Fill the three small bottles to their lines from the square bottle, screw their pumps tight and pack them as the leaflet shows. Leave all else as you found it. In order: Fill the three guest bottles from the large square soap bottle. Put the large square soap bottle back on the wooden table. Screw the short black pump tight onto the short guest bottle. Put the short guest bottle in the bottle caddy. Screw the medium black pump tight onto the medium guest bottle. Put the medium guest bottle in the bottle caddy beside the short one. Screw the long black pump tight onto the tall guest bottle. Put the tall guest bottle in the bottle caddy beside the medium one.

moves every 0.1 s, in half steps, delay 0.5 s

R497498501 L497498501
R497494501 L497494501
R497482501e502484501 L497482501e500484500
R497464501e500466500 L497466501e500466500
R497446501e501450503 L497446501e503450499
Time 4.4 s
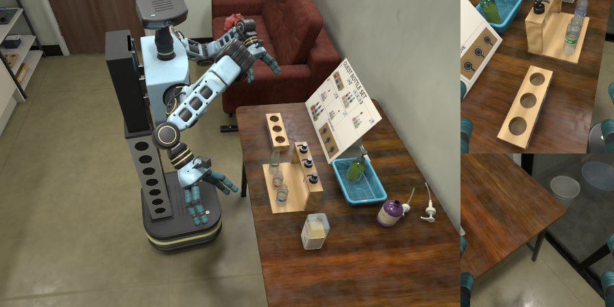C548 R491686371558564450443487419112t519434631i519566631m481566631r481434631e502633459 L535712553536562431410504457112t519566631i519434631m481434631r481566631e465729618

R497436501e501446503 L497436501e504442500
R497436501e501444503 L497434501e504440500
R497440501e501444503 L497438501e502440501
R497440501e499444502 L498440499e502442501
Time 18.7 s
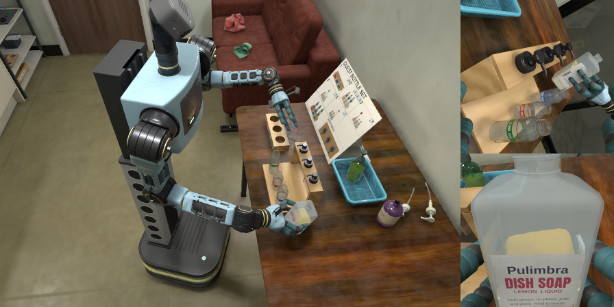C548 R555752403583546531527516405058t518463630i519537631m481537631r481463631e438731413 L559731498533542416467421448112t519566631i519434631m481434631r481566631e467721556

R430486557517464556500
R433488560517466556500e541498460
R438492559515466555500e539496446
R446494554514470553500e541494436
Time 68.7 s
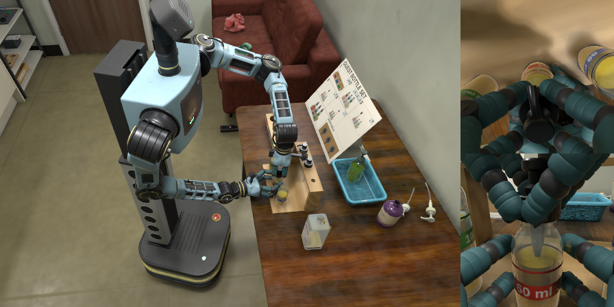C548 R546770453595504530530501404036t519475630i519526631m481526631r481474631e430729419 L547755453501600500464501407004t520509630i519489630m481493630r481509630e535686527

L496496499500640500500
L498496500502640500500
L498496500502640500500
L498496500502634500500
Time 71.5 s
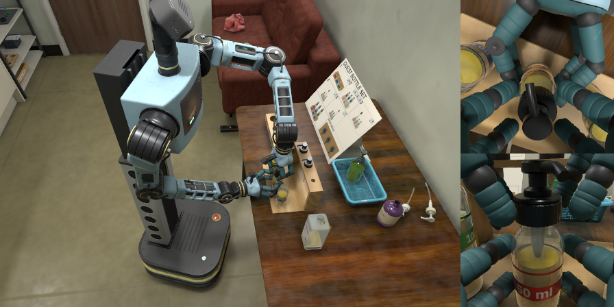C548 R547770453595505530530500405034t519476630i519526631m481526631r481475631e430729419 L547754453500600500452500588030t519523631i519477631m481477631r481523631e538678526

L498492500500360500500
L498496500500358500500
L498498500500356500500
L498500500500356500500
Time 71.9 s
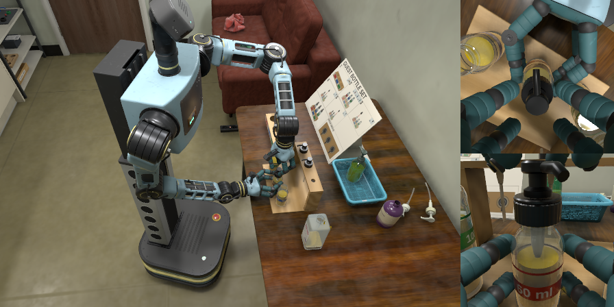C548 R547770453595504530530500405034t519476630i519526631m481526631r481475631e430729419 L547746453500600500429500570028t519522631i519478631m481478631r481522631e538675527

L498500500500356500500
L498500500500356500500
L498498500500356498500
L498500500500356498500
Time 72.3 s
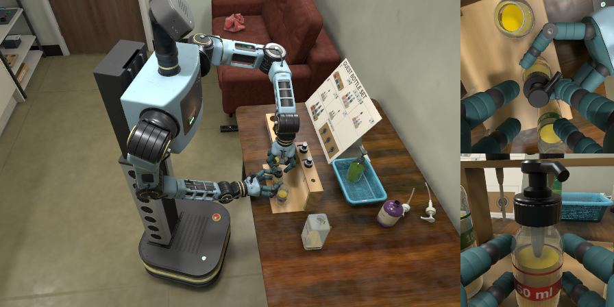C548 R547770453595505530530500405034t519476630i519526631m481526631r481475631e430729419 L547744453500600500400500498028t519522631i519478631m481478631r481522631e538677528

L498500500500356500500
L498500500500356500500
L498500500500356500500
L498498500500356500500
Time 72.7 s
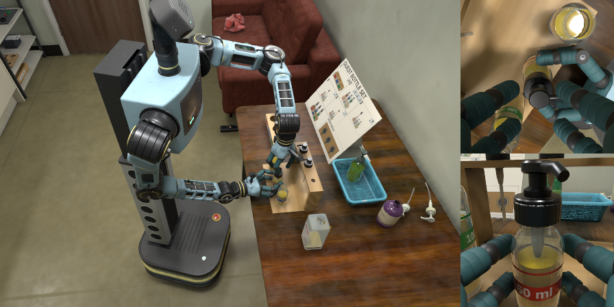C548 R547770453595505530530500405034t519476630i519526631m481526631r481475631e430729419 L547744453500600500433500425028t519522631i519478631m481478631r481522631e537680528

L498498500500356500500
L498498500500356500500
L498500500500356500500
L498500500500356500500
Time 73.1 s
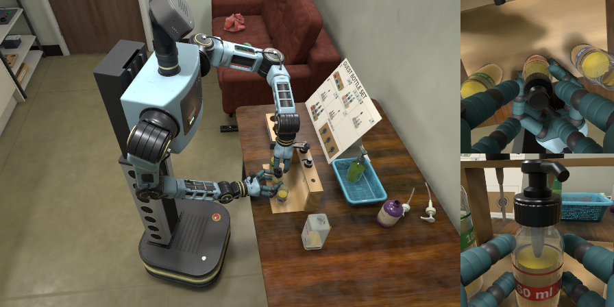C548 R547770453595505530530500405034t519476630i519526631m481526631r481475631e430729419 L547744453500600500509500400028t519522631i519478631m481478631r481522631e536682528

L496500499500356500500
L498500500502372500500
L498500500502398500500
L498500498500434500500
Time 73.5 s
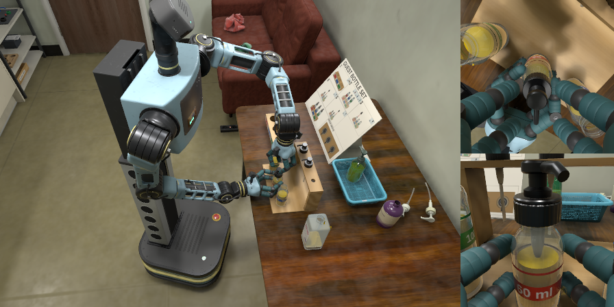C548 R547770453595505530530500405034t519476630i519526631m481526631r481475631e430729419 L547744453500600500579500439028t519522631i519478631m481478631r481522631e535686528

L498498498500466500500
L498498500
hold
hold
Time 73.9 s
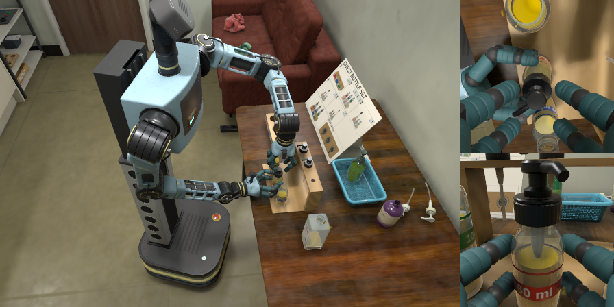C548 R547770453595505530530500405034t519476630i519526631m481526631r481475631e430729419 L547744453500600500599500513028t519522631i519478631m481478631r481522631e534689528

hold
L498504498500488498500
L496510497500476498500
L494524497500470500500
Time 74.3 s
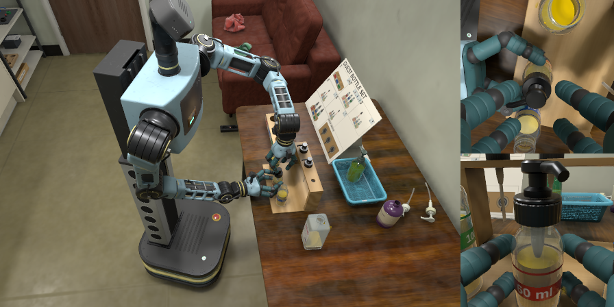C548 R547770453595505530530500405034t519476630i519526631m481526631r481475631e430729419 L547744453500600500594500534028t519522631i519478631m481478631r481522631e534690528

L494536497500472500500
L496546499500480500500
L498548500t500495500i500504500m500505500r500495500
L498538500
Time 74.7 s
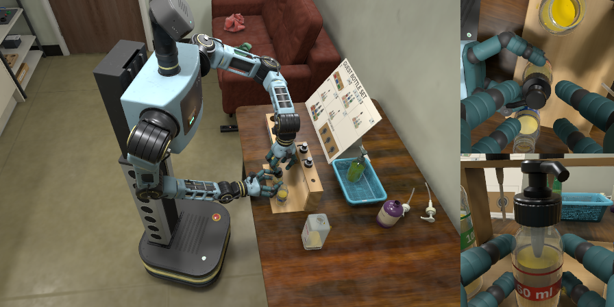C548 R547770453595505530530500405034t519476630i519526631m481526631r481475631e430729419 L547745453500600500593500537028t519522631i519478631m481478631r481522631e533690528

L498526500t500495500i500504500m500505500r500495500
Lt500495500i500504500m500505500r500495500
Lt500495500i500504500m500505500r500495500
Lt500495500i500504500m500505500r500495500
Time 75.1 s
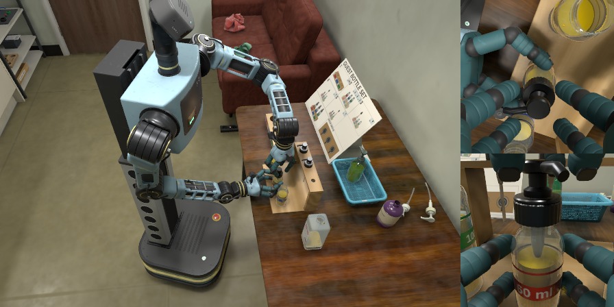C548 R547770453595505530530500405034t519476630i519526631m481526631r481475631e430729419 L547751453500600500587500550028t519522631i519478631m481478631r481522631e532693527

L498500500500506500500t500500499i500504500m500505500r500495500
L498502500500528500500t500501500i500504501m500501500r500500499
L498502500500556500500i500504500r500500499
L498500500500590500500i500505500
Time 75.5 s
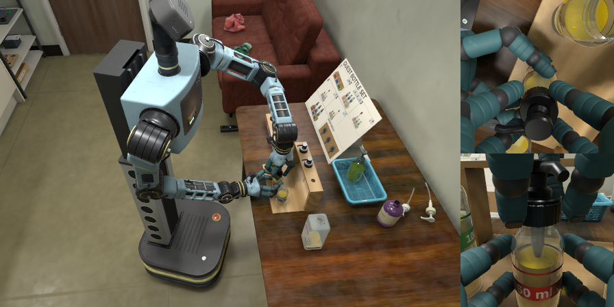C548 R547770453595505530530500405034t519476630i519526631m481526631r481475631e430729419 L547755453500600500586500551017t519516631i519483631m481484631r481516631e531695527

L498500500500616500500t500495498i500507497m500509497r500489497
Rt499528489i501455474m501456475r501543475 L498500500500632500500t500489495i500514493m500517493r500481493
L500500500500638500500t500484493i500521489m500523489r500475489
L500500500500640500500i500520489
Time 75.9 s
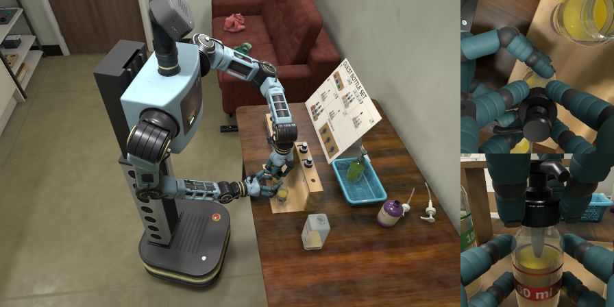C548 R546770453595504530530500405034t519476630i519526631m481526631r481475631e430729419 L547755453500600500590500544012t519515631i519486631m481487632r481515632e532694527

L500498500500640500500i500520490m500521489
L498498500500640500500r500479489
L498498498500640500500i500520490
L498498498500640500500
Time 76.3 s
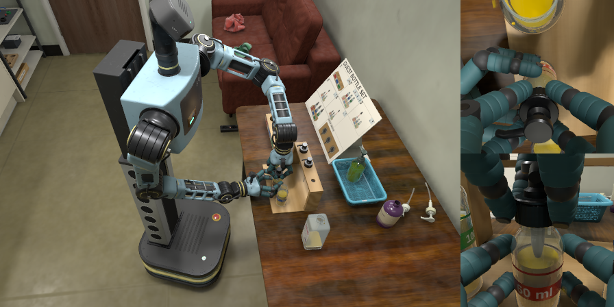C548 R547770453595504530530500405034t519476630i519526631m481526631r481475631e430729419 L547755453500600500598500481007t519513630i519489631m481490631r481512631e533691527

L498498498500640500500
L498498498498640500500
L498498500498640500500
L498498500498640500500
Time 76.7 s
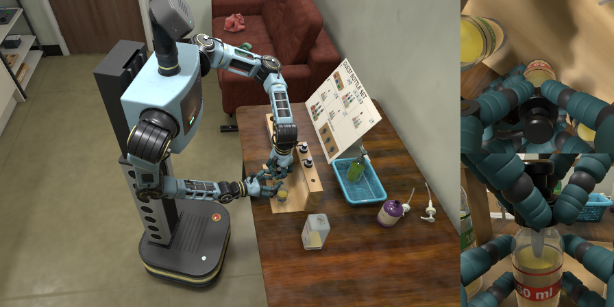C548 R547770453595504530530500404034t518475630i519526631m481526631r481475631e430729419 L547756453500600500555501416004t520510629i519490630m481491630r481510630e535687527

L498498498500640500500
L496498497500640500500
L496498497500636500500
L498498500500620502500
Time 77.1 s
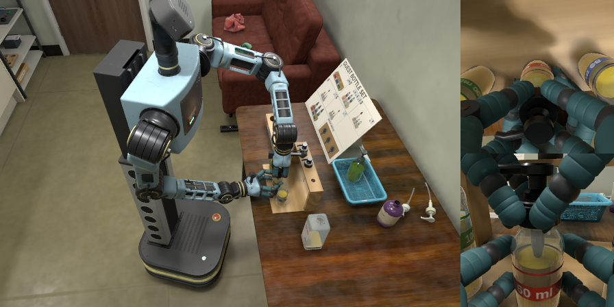C548 R547770453595504530530500404034t518476630i519526631m481526631r481475631e430729419 L547756453500600501478501402004t520510629i519490630m481491630r481510630e536684526

R500500502 L498498500500602502500
L500498500500584502500
L500498500500574500500
L500498500500568500500
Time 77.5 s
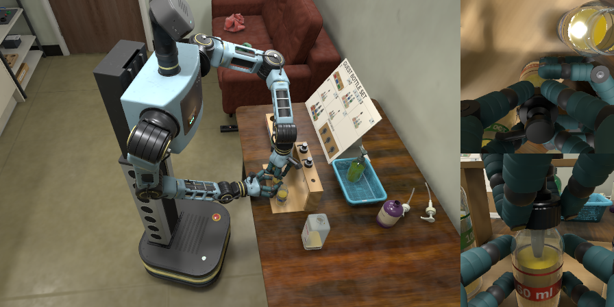C548 R546770453595504530530500404034t518476630i519526631m481526631r481475631e430729419 L547756453501600500415501448004t520510629i519490630m481492630r481510630e537681526

L500496500500564500500
L500496500500554502500t499493498i500514494m500513494r500485494
L500496500498540502500
L500496500498524500500t498491496i500516492m500516492r500483492
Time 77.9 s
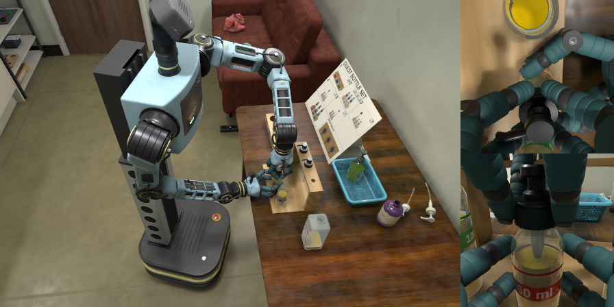C548 R546770453595504530530500405034t518475630i519526631m481526631r481475631e430729419 L547756453500600500400500503004t520510630i519490630m481492630r481510630e537680525

Lt498488495i500520491m500518491r500480490
L498498500t498487494i500522489m500520490r500478489
hold
Lt498487494
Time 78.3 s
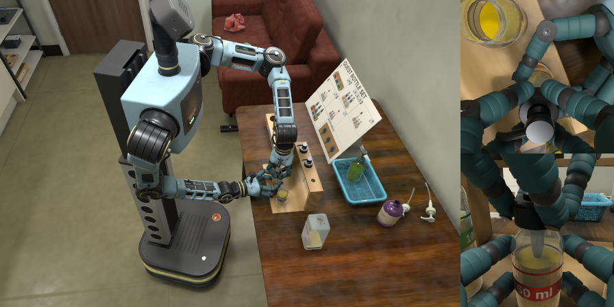C548 R547770453595505530530500404034t518475630i519526631m481526631r481475631e430729419 L548756453500600500407500537005t520511630i519489630m481492630r481511631e538679525

hold
hold
hold
L498498500500508500500
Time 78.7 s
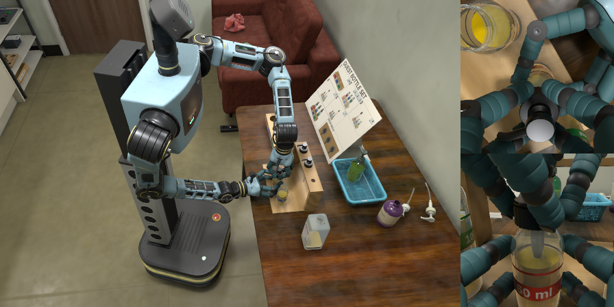C548 R547770453596505529529500404034t518475630i519526631m481526631r481475631e430729419 L548756453500600499410501543005t520511630i519490631m481493630r481511631e538678526

L498498500500516500500
L498498500500526500500
L498498500502532500500
L498498500502532500500
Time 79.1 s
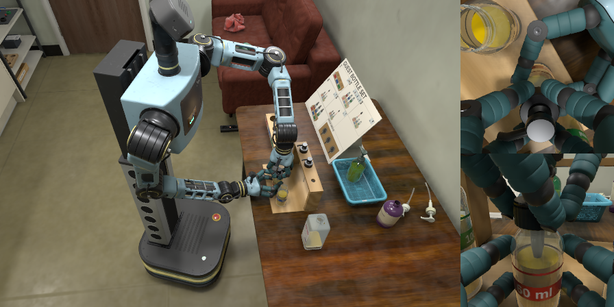C548 R547770453596505529529500404034t518475630i519526631m481526631r481475631e430729419 L548756453500600500410501543004t520510630i519490631m481494630r481511631e538678526

L498498500500526500500
L498498500500516500500
hold
hold
